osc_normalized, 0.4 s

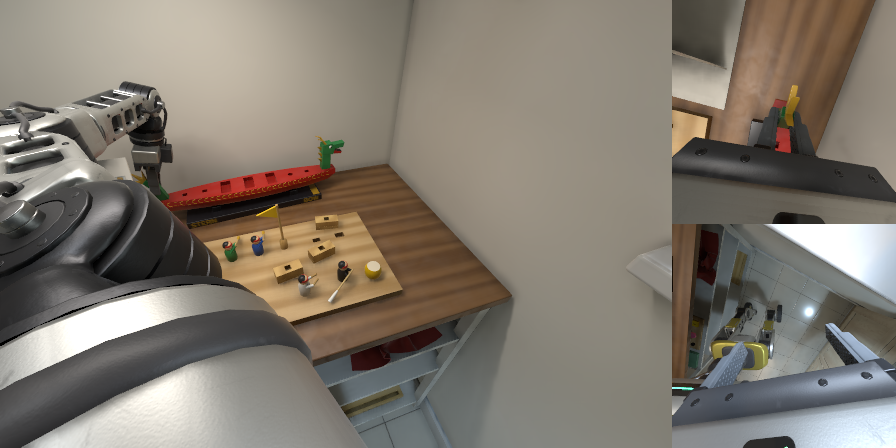R 279 -210 404, 0 0 -100, 30 -95 0, 110. L 81 784 111, -25 7 -97, 29 96 0, 17. Base. Head 52 42. Camera 92 66 480, 47 59 -66, 78 -62 0

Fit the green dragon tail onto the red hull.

[0.000, 0.000, 0.000, 0.000, 0.000, 0.000, -1.00, -0.004, -0.003, 0.001, 0.000, 0.000, 0.000, 0.42, 0.000, 0.000, 0.000, 0.000, 0.000]
